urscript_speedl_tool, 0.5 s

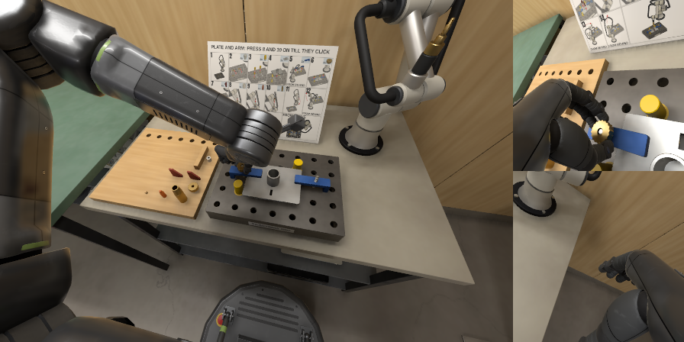R 469 253 101, 0 100 0, 37 0 93, 96, tips 15 -12 123, 21 106 124, 4 106 125, -13 107 122, -28 104 102. L -52 393 311, -1 100 2, 51 2 -86, 21, tips 15 -29 124, 24 -65 125, 6 -65 125, -10 -43 56, -22 -42 51. Base. Head 12 44. Camera 494, -3 80 60, 100 3 0

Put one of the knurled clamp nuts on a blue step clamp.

speedl(in_tool([0.000, 0.000, 0.000, 0.00, 0.00, 0.00]), a=5) # right
rq_move(0) # right
set_thumb([0.000, 0.000, 0.000]) # right
set_index([0.000, 0.000, 0.000]) # right
set_middle([0.000, 0.000, 0.000]) # right
set_ring([0.000, 0.000, 0.000]) # right
set_little([0.000, 0.000, 0.000]) # right
speedl(in_tool([0.000, 0.000, 0.000, 0.00, 0.00, 0.00]), a=5) # left
rq_move(172) # left
set_thumb([-0.003, 0.053, 0.013]) # left
set_index([0.005, -0.037, 0.008]) # left
set_middle([-0.001, -0.035, 0.010]) # left
set_ring([0.000, 0.000, 0.004]) # left
set_little([-0.001, 0.000, 0.002]) # left
set_base([0.000, 0.000, 0.000])
set_head([0.00, 0.00])
